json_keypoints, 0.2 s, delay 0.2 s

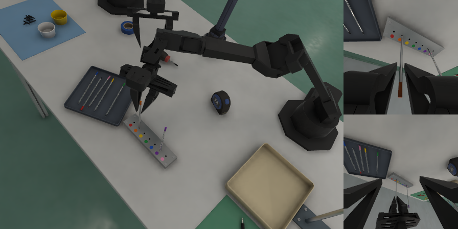R 311 -77 165, 40 36 -84, -68 73 -1, 66. L 495 47 127, 48 14 -87, -28 96 0, 13. Camera 785 295 713, -48 -25 -84, -63 77 14
{"right": {"points": [263.6, -120.0, 265.6, 340.7, -108.1, 164.7, 282.3, -44.9, 164.3]}, "left": {"points": [437.1, 30.0, 230.9, 490.1, 62.2, 126.9, 499.1, 30.8, 126.9]}}

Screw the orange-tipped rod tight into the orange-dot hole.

{"right": {"points": [263.7, -119.8, 265.6, 340.7, -108.1, 164.7, 282.3, -44.9, 164.2]}, "left": {"points": [437.1, 29.5, 227.2, 491.5, 57.6, 123.4, 497.6, 35.6, 123.1]}}
